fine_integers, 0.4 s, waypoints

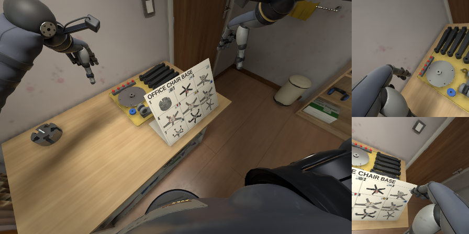R 466 -312 422, 0 0 -100, 100 0 0, 96, tips 15 -12 123, 21 106 124, 4 106 125, -13 107 122, -28 104 102. L 616 145 358, -1 0 -100, -100 0 1, 96, tips 15 12 123, 23 -106 124, 6 -106 125, -10 -40 66, -21 -39 60. Base. Head -17 54. Camera 125 -22 653, 55 -17 -81, -30 -95 0
46645,-31225,42199,-22184,-22193,48,9600,1494,-1204,12306,2111,10564,12424,395,10632,12532,-1255,10668,12163,-2815,10435,10223,61566,14458,35838,22187,-22176,-68,9600,1515,1230,12299,2318,-10556,12428,596,-10619,12530,-1028,-3982,6632,-2118,-3858,6041,0,0,0,-3017,9477

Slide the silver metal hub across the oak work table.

46263,-31217,42436,-22207,-22216,-5,9600,1492,-1200,12307,2112,10562,12425,393,10631,12533,-1256,10666,12164,-2816,10434,10224,61201,14447,36073,22213,-22202,-12,9600,1512,1198,12309,2307,-10566,12423,601,-10620,12530,-1034,-3981,6641,-2081,-3858,6019,1850,0,-1,-3011,9454
